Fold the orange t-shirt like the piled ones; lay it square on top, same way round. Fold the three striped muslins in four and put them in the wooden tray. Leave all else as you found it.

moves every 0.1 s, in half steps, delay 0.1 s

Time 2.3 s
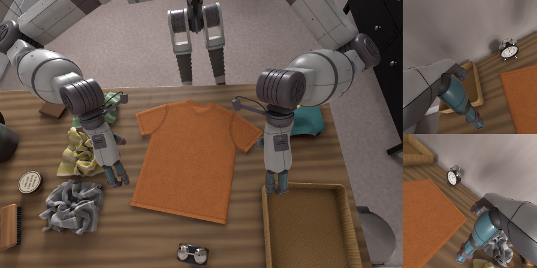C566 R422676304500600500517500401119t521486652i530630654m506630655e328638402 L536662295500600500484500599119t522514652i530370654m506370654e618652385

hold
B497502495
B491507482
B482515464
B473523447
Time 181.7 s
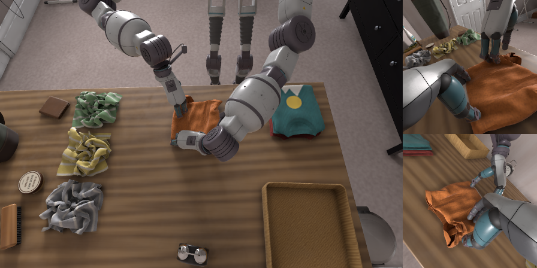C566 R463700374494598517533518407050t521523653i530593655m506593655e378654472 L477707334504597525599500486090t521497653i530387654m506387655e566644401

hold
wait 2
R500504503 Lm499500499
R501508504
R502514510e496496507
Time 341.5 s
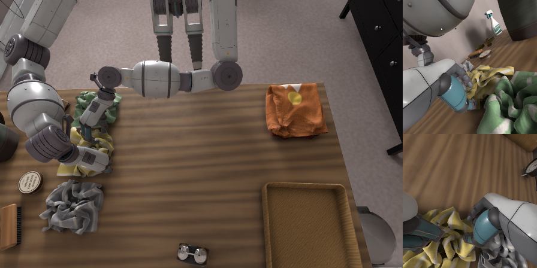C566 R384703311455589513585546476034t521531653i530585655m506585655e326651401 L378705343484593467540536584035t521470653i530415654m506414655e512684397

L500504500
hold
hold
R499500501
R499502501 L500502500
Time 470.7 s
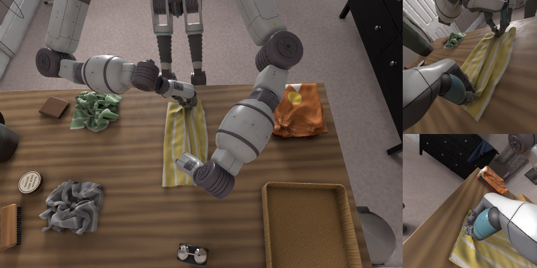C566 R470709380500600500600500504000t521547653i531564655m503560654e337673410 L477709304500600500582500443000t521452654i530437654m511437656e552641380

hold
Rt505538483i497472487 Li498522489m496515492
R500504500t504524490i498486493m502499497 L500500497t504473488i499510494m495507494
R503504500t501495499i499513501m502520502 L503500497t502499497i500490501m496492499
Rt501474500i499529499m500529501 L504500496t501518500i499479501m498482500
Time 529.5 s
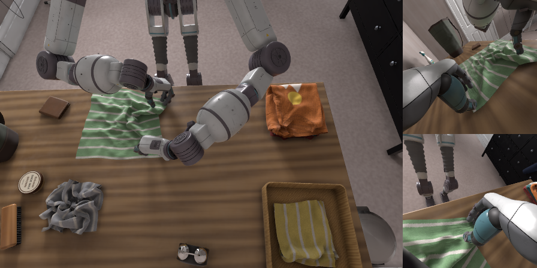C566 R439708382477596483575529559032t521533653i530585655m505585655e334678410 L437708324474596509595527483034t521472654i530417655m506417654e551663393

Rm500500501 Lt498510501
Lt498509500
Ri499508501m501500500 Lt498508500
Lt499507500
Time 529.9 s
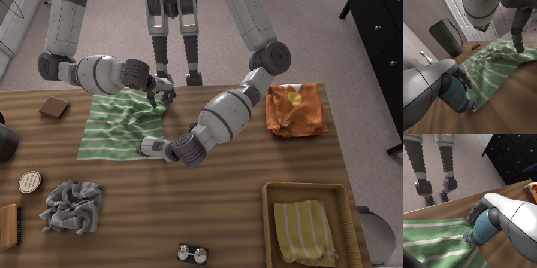C566 R440708382477596483575529559031t521533653i530584655m505585655e335678409 L439708323474596508595527483034t521471654i530417655m506417654e551663393

R504510496 L506514494t499506501
R510508493i499507501m500500499 L510510490t499506501
R517506491500498500500 L515510484t499506501
R524506490m500499500 L521510478t498506501
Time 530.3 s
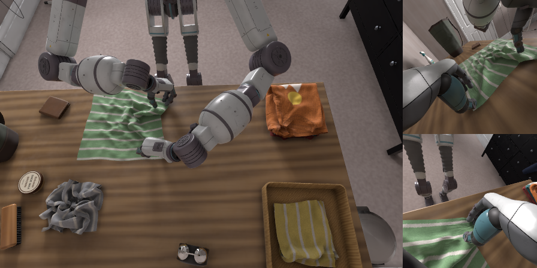C566 R441708381477596483575529559031t521533653i529584655m506584654e336678409 L440708322474596508595527483033t521470653i530417655m506417654e551663393

R528508488499498499500 L526510473500498500500t498505501
R532508487499498499500i500506501 L529512470t498505501
R534508485499498499500i500505501 L533512468497500500500t498505501
R535508484499498499500 L533512468t498505501
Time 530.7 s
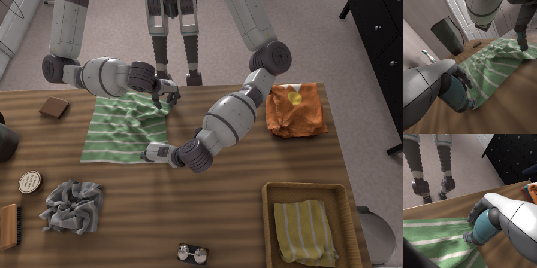C566 R446708380478596483574528561031t521533653i529585655m506583655e341679406 L444708317474596508595527483030t522468653i530417655m506417654e551662392

R534508485499498499500 L533514466
R535508487499498499500 L532514467500498500500
R535508487499498499500i500505500 L532514467499498499500
R535510484499498499500 L532514467
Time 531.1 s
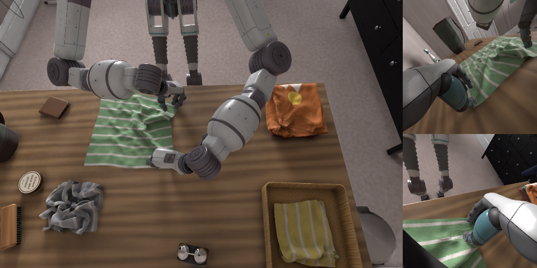C566 R453708377479596483573527562030t521533653i530584655m506583655e347679403 L450708311474596507595527483027t522465653i530417655m506417654e551661391

R535508484499498499500 L533514466499500499500t497509502
R535508484499498499500m499500500 L533514466t497510502
R537508485501498499500m499501500 L533514466499500499500
R537508485501498499500i500505502 L533514466t497512502
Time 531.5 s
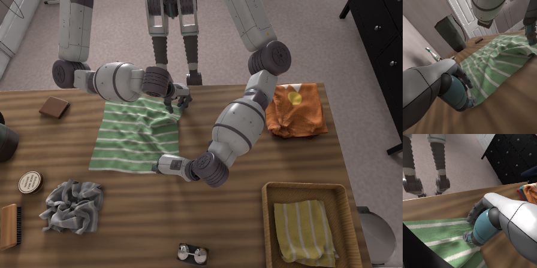C566 R459709375480596482573527563030t521533653i530583654m506583654e353680400 L456709305475597506595526483026t522463653i530417655m506417654e550659389

R537508485499498499500 L535516467t496513502
R535508487499498499500 L536516468
R535510487499498499500 L538516470499498499500t497514502
R535510487 L538516470
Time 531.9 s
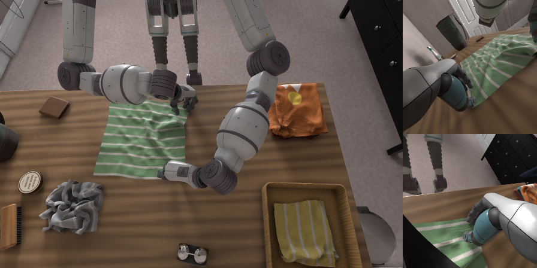C566 R466709373481597483572526565030t521533653i530582654m505583654e359679397 L462709299475597505595525483027t521464653i530417655m506417654e548657387

R538510487499498499500i500507502 L539516471499498499500t497515501
R538510487i500508502m501500501 L539516471
R538510487500498500500 L541516473499498499500t497515501
R538510490i500509502 L542516474500498497500t498514502
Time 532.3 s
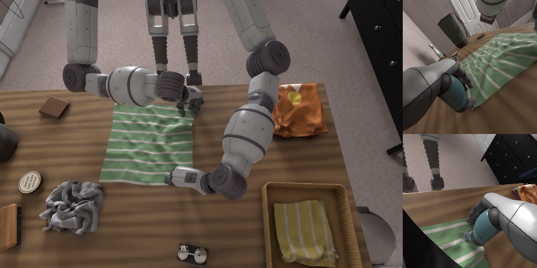C566 R473709371482597483571525566029t521533653i530581655m506583654e366679395 L469709294476597504596524484029t521466652i530417655m506417654e547656386

R538510490499498499500i499510501m500501500 L543516475
R539510491 L542516477501498499500t499513502
R537510491m499502500 L542516480500498500500
R538510492 L544516481500496500500
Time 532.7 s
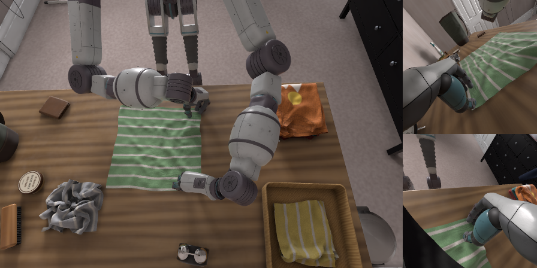C566 R480709369482597483570525567029t521533653i530582654m506583654e372679393 L477709290478597504596522486031t520468653i530417655m506417654e547653384

R538510492500500500500i500509502 L546516484t500511502
R540510494 L548516485501498499500
R538510495i500510502 L548516488501498499500
R540512497 L548516491500496500500
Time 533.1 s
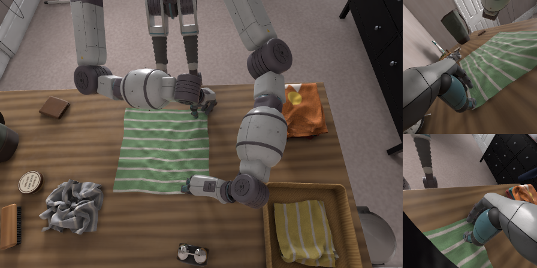C566 R487709368482597484570524567030t521533653i530583654m505583654e379678391 L485709287479598503597521487031t521468653i530417655m506417654e548652384

R538510498 L547516492500496500500t500510501
R535510498 L547516495
R531510497 L540516497500498500500
R523510497 L530516498
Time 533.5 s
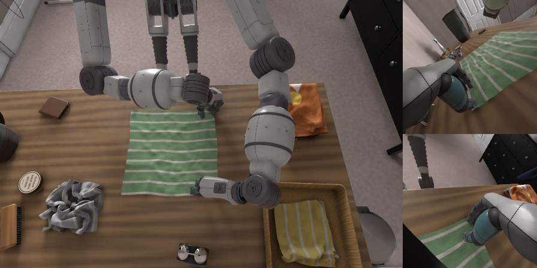C566 R493709369482597484570524567030t521533653i530583654m505583654e385678390 L492709286479598502597521489031t521468653i530417655m506417654e550651384

R517510497m501501501 L521514498t501509501
hold
Lt501509502
hold
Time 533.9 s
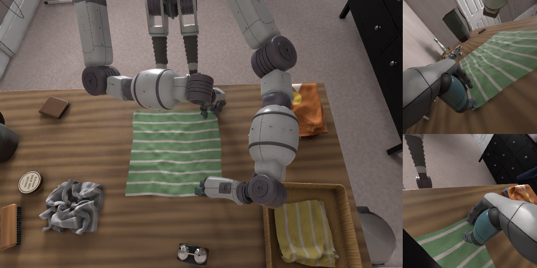C566 R496708368482597484570524567030t521533653i530583655m506583655e388677389 L496709285479598502597521489031t521468653i530417655m506417654e551650385

Lt500508502
Rt500499500i499511502m499502500 Lt500510501i500498500m500498500
R503504500t500495500i499515501m499506500e494496494 L504510501t500514501i500494500m500495500
R501496499t500492500i499519501m499510500e491484486 L503502500t501519500i500491500m500492500
R499482499499502499500t500490500i500523500m500512500e483472478 L501492499501498501500t501522500i500490500m500490500
R493472499500506497500t500489500i500522499m500510500e479474482 L496480499t501523499i500490500m500489500
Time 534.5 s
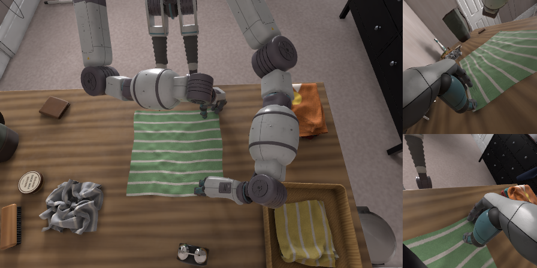C566 R496708368482597483570524567041t521528653i529591655m505589655e387676388 L496709285480598502597521489043t521474654i530411655m506412654e552651385

R480470500501514496500t500489500i500516498m500509500 L483472500501498499500t500520498i500490500m500489500
R467474499503522494500t500489500i501502500m500508500 L470470502500498494500t499506499i500489500m500489500
R459484499504528493500t500489500m500509500 L459478502498498493500t499499500i500489500m500489500
R456490499504528490500t500491500i500497501m500508500 L456486502498496493500t499495501
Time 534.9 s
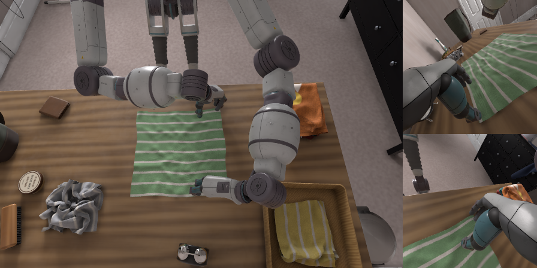C566 R494703368483597485575523563070t521517654i529613654m505601655e381674387 L494705285480598502598520491079t523499653i530400655m506399654e553649385

R458494501504528490500 L455490501501496493500i500496500
R459494499506530491500 L456490502501496493500
R459492499506530491500 L455490501500496494500
R456492499506528491500 L455492501498496493500e494492492
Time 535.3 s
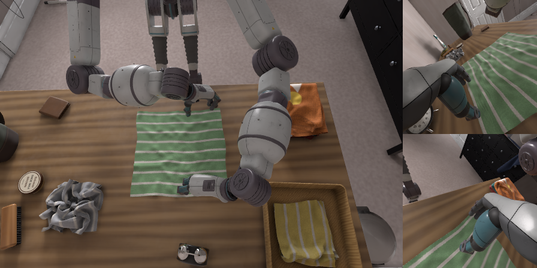C566 R484700368487599491588515545083t521506654i529610655m505610655e370678392 L484701286486599502599514493084t521494653i530390655m506390654e551649384

R455494501504528493500 L455494501498496493500
R455496501504528493500 L453496499500496492500
R452502501503528491500 L453502502501496493500
R449506498503526491500 L453504502500496494500
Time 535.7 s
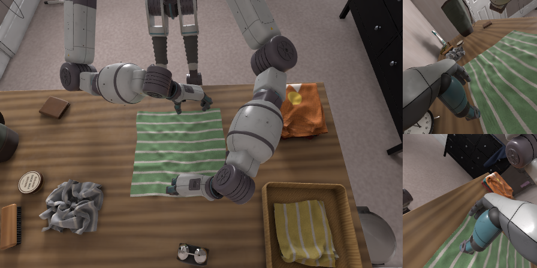C566 R476699368492600497596509527084t521506654i529610655m505610655e359681399 L476700286491600501600509496084t521494654i530390655m506390654e549648382

R448512499501522493500 L456508502500496494500
R449514501501520493500 L456512502498498493500
R452514501500518494500 L458514501500498494500
R455514501500516494500 L463512501500498494500
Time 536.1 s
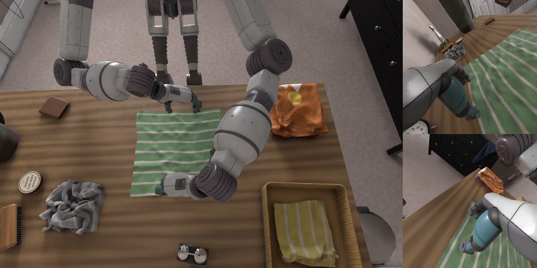C566 R466700368497600499599503511084t521506654i529610655m505610655e347684408 L467701286496600501600504499084t521494654i530390655m506390654e545648380

R466510500501512496500 L472510500
R475510500500510497500 L480508500500498497500
L489506500
R496502501500502500500
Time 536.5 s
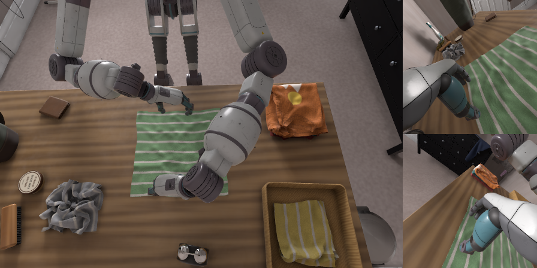C566 R458703368500600499600500501084t521506654i529610655m505610655e339685415 L461703286499600501600501500084t521494654i530390655m506390654e541649379

L500500500
hold
hold
R501502499 L501504501
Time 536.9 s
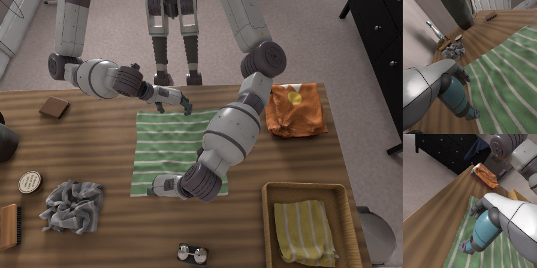C566 R458703369500600499600500500084t521506654i529610655m505610655e338685416 L460703286499600501600501500084t521494654i530390655m506390654e541649379

R503510500 L501510501
R506518500 L504518501499500499500
R508526500 L504526501
R508528500501500499500 L507530501
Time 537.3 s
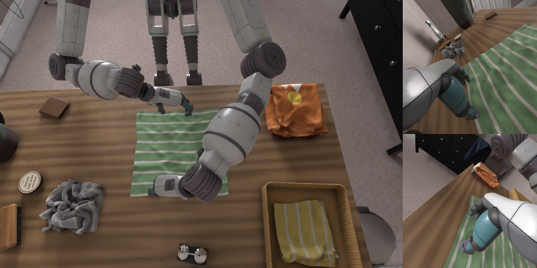C566 R458705368500600499600500500084t521506654i529610655m505610655e339686416 L461705286500600501600500500084t521494654i530390655m506390654e541650379

R510530501 L507532501499502501500
R510528501 L504528501
R509524503 L503522503
R504518501 L504520501499500499500
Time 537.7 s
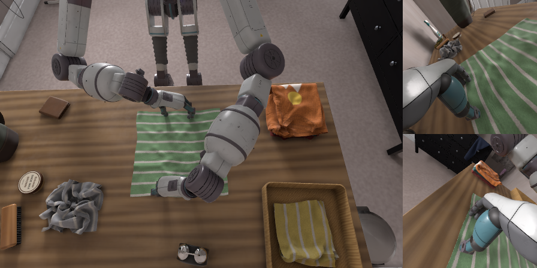C566 R461710368501600500600499500084t521505653i529610655m505609654e340688418 L462710287499600500600501500084t521495654i530390655m506391654e541652380

R500516500 L503516500
R500512500m501502501 L503512500
R499510499t502502500i501501499m501503500
R499508499 L503510500
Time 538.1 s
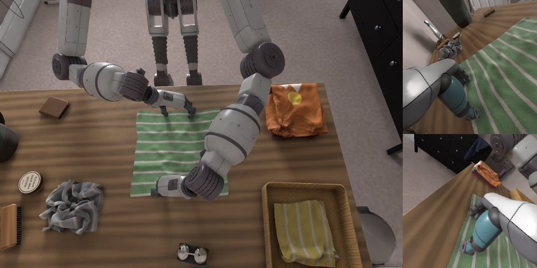C566 R461710369501600499600499500085t520504653i529610655m505609654e340688418 L462710287499600499600501500084t521494653i530390655m506390654e541653381

Rt502503500 Lm500499502
Ri501500500m500503501 L503508500t501500500
Rt502503500 Lt501500499
Ri500500501 Lm501499501
Rt502502500
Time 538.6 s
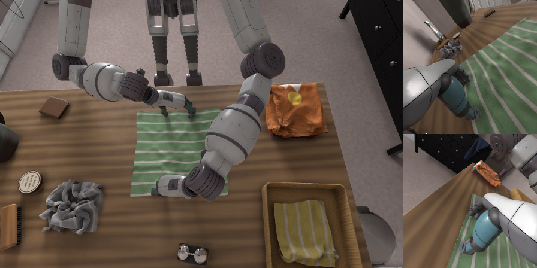C566 R461710369501600499600499500084t521506653i531611654m506610654e340688418 L462710287498600499600502500084t521494653i530390655m505390655e542653381

hold
Rt501504500m500500501 Lt500497501m500501500
R500506500501500499500t500506500i500497499m500495500 Lt500493501i500504500m500505500
Rt500506500 L503508500503500500500
R501506499t500506500i500496500m500495500 L506508500i500504500m500505500
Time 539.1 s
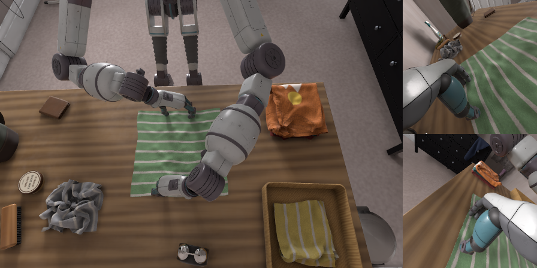C566 R461710369502600499600498500081t522508653i530610655m506609654e340688418 L462710287498600499600502500081t522492653i530391655m506390654e542653381

R506506500t500506500i500494500m500495500 L506508500i500504500m500505500
R507506498t500506500i500494500m500495500 L506508500t500497500i500504500m500505500
R507506498t500506500i500495500m500495500 L508508500t500497500i500504500m500505500
R507506498i500495500m500495500 L508508500t500496500i500505500m500505500
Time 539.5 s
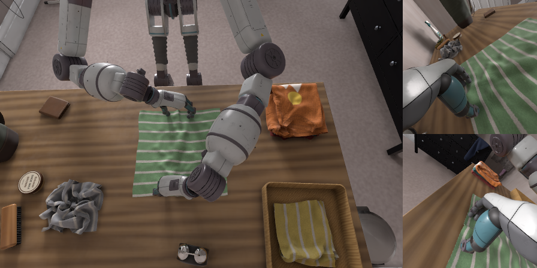C566 R462710369501600500600499500071t521511653i530603654m506602654e341688418 L463710287498600499600502500071t521488653i530396655m506396654e542653381

R507506498t500506500i500495500m500495500 L510508501t500496500i500505500m500505500
R507506498i500495500m500495500 L508508500t500496500i500505500m500505500
R507506498t500505500i500495500m500495500 L508508500t500496500i500505500m500505500
R507506501t500505500i500495500m500495500 L508508500t500496500i500505500m500505500
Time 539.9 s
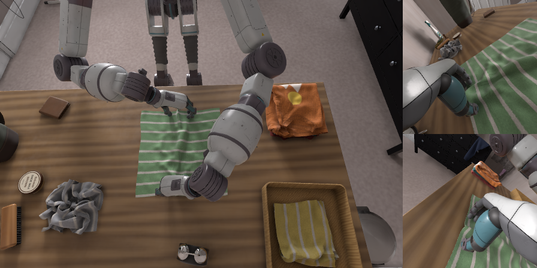C566 R463710369501600500600499500063t521514653i530597654m506597654e342689417 L464710287498600499600502500061t521483653i530402655m506401654e543653382

R507506501t501506500i500495500m500496500 L508508500i500506500m500505500
R508506500i500495500m500496500 L508508500t500497500i500506500m500505500
R507506498t501506500i500496500m500496500 L508508500t500497500i500506500m500505500
R507506498i500496500m500496500 L508508500t500497500i500506500m500505500
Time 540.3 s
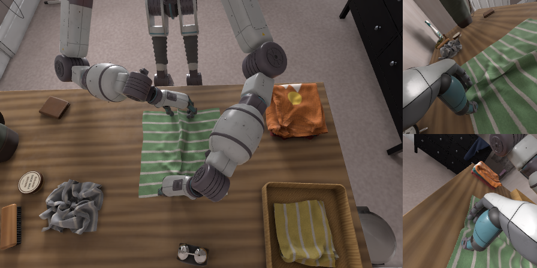C566 R464710369501600500600499500053t521517653i530591654m506591654e343689416 L466710287498600499600502500048t521477653i529409655m506408654e543653382

R507506498t501505500i500496500m500496500 L508508500t500497500i500506500m500505500
R507506498t500506500i500496500m500496500 L508508500t500497500i500506500m500505500
R507506498i500496500m500496500 L508508500t500497500i500506499m500505500
R507506498t500506500i500496500m500496500 L508508500t500497500i500506499m500505500
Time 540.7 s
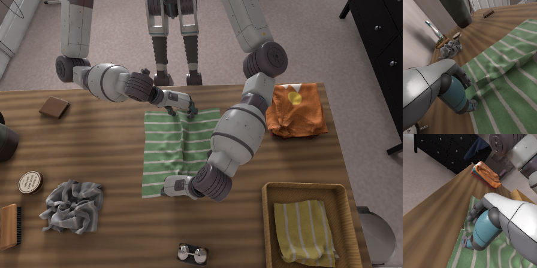C566 R466710369501600500600499500045t521520653i530585654m506586654e344689416 L467710287498600500600502500037t521472653i529415655m506415654e544653382

R508506500t501506500i500496500m500496500 L508508500t500497500i500506500m500505500
R508506500i500496500m500496500 L508508500t500498500m500504500
R508506500t501506500i500496500m500496500 L508508500t500498500i500504500m500504500
R507506498t501506500i500496500m500496500 L510508501t500497501i500506500m500504500
